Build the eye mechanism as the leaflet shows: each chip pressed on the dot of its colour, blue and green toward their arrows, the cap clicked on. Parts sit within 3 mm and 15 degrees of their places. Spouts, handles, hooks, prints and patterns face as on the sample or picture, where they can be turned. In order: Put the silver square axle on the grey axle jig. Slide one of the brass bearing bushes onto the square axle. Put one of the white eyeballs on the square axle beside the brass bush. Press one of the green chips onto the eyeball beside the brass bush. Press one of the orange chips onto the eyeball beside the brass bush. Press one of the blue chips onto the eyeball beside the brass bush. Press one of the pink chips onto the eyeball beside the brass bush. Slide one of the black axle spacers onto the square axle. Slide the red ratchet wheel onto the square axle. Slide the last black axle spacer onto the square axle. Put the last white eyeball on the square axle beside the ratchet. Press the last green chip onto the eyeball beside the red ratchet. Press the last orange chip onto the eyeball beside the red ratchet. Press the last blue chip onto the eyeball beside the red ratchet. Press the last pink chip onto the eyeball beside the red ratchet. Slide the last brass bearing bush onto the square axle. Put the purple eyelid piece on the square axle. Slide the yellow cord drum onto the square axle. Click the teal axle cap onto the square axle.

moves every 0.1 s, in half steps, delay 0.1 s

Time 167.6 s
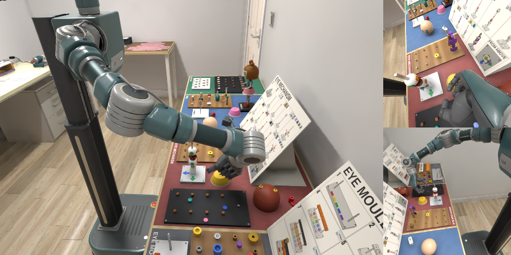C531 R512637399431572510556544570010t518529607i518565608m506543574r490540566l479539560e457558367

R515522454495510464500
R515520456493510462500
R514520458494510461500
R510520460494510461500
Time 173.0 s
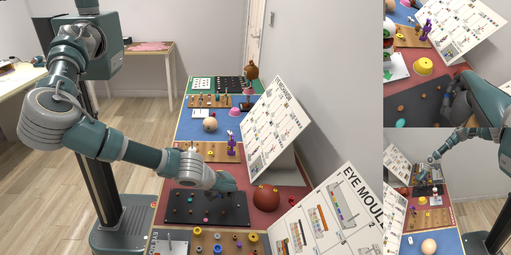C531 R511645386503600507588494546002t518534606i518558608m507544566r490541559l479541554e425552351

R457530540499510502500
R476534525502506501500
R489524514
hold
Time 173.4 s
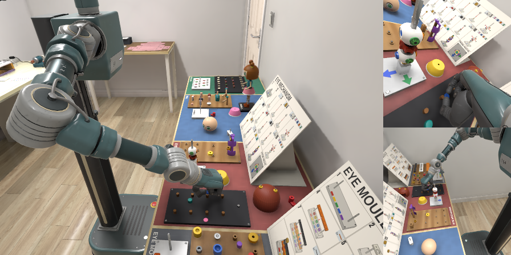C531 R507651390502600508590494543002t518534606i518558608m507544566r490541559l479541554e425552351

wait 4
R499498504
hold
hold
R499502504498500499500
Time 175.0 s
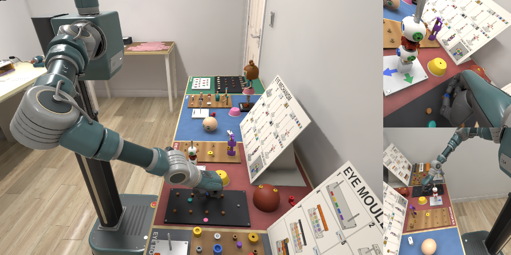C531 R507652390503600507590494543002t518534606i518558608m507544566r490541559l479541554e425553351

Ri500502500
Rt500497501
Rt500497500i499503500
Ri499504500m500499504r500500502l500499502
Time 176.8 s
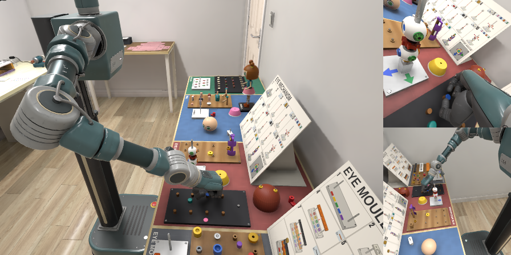C531 R507652390503600507590494543008t518530606i518564608m507543574r490540566l479539559e426553352

R498500503503500502500
R498500503511500506500
R498500503518500509500
R499500502523500510500
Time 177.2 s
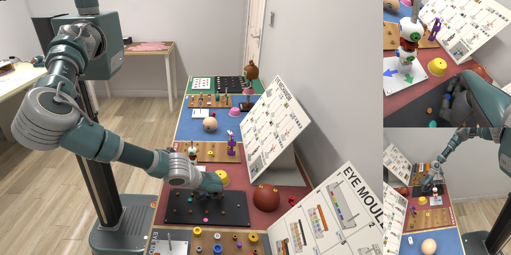C531 R507652390499599514590495543008t518530606i518564608m507543574r490540566l479539559e425555352

R500500503524500511500
R500498503526500512500
R499498502528502513500
R500500500529502512500
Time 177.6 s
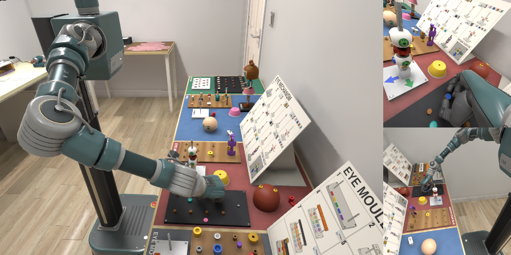C531 R507653390490593535591495541008t518530606i518564608m507543574r490540566l479539559e425560353

R500502500529500512500
R500502500526500512500
R500500500526500512500
R497500500521500508500
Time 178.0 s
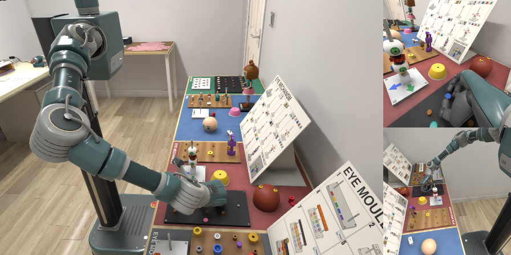C531 R507653391482584552592494540008t518530606i518564608m507543574r490540566l479539559e428565355

R497500500514500505500
hold
R499498502502500501500
hold
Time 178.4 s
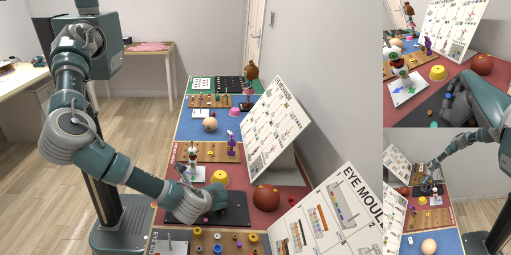C531 R506653391481581556592494540008t518530606i518564608m507543574r490540566l479539559e429567356

R499498502
hold
hold
R499498502
R500498500
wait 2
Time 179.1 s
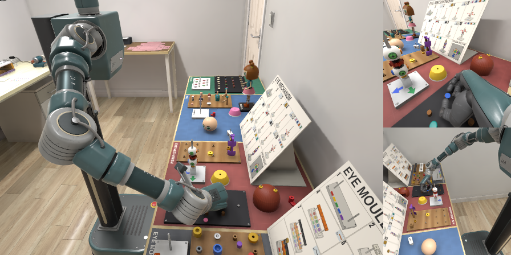C531 R507653390481581556592494540008t518530606i518564608m507543574r490540566l479539559e430567357

hold
Rt500504500i501495500
Rt500505500
Ri501495500
Rt499500500i500499500
Rt500499499i500497498m500500499r500500499l500500499
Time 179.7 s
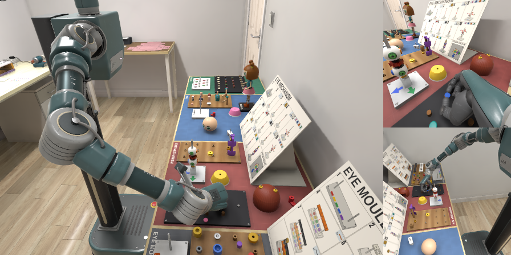C531 R507653390481581556592494540003t517534607i518560609m507543574r490540566l479539559e430567357

Rm500500497r500500497l500500498
Rt501502499l500500497
Ri500498500m500500497r500500497
Rm500500497r500501498l500501498
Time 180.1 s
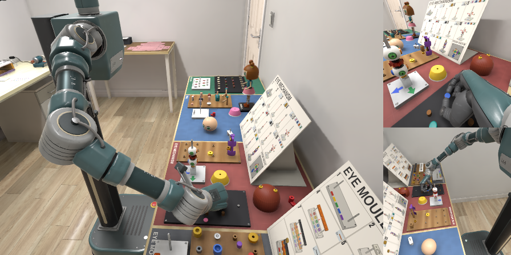C531 R507653390481581556592494540003t518533606i518559608m507543571r490540563l478539557e430567357

Rr500501498
Rt500503499i501497499
R498496503498500499500
R496488502494500495500
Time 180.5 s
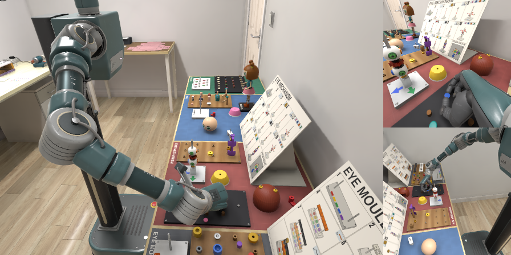C531 R507653390481581555592494540003t518533606i519558608m507543569r490541561l478540555e429567356

R495482504487498490500
R491482506479496482500
R488484509474496478500
R483486510471496476500
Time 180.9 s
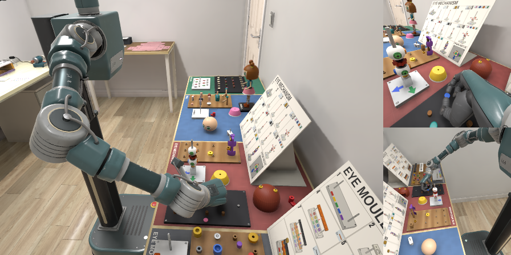C531 R506650391489589544590490543003t518533606i519558608m507543569r490541561l478540555e424562353

R482486511471494476500
R479488512471494476500
R480490510472494477500
R478492509471494476500
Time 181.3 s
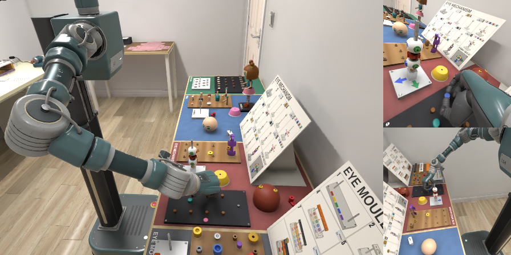C531 R502648392505597524586484549003t518533606i519558608m507543569r490541561l478540555e418555351

R478492509471494476500
R476492509471494476500
R477492510472494474500
R479494512472496474500
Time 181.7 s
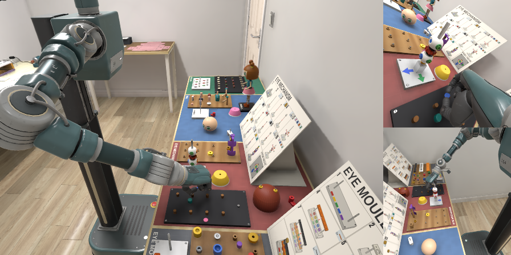C531 R499647392520598506581480555003t518533606i519558608m507543569r490541561l478540555e413550349

R477496510472496477500e497484498
R479496512472494477500e497486498
R478498509471494476500
R476500509471494476500
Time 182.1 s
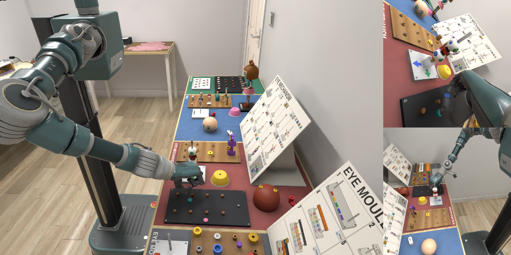C531 R495646392537592488575478563003t518533606i519558608m507543569r490541561l478540555e412548349

R477502508471494476500
R477502508471494476500
R477502508471496476500
R477502508472496474500
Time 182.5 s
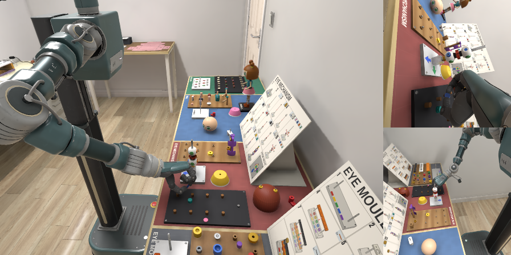C531 R491646393553580471569480570003t518533606i519558608m507543569r490541561l478540555e412550349

R478504509472494474500
R478506509471494476500
R480506507471494476500
R478506509471494476500
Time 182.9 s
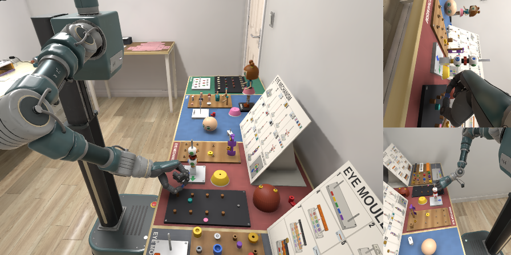C531 R487646393567562459563483576003t518533606i519558608m507543569r490541561l478540555e414555350

R480506507471494476500
R480508507471496476500
R481510508472496474500
R483510510472494474500
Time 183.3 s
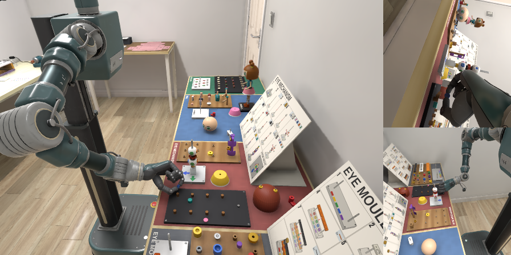C531 R483647394578539451557489581003t518533606i519558608m507543569r490541561l478540555e415563353

R484512508471494476500
R486514505472496477500e517542518
R489514504474496478500
R495512504479496482500
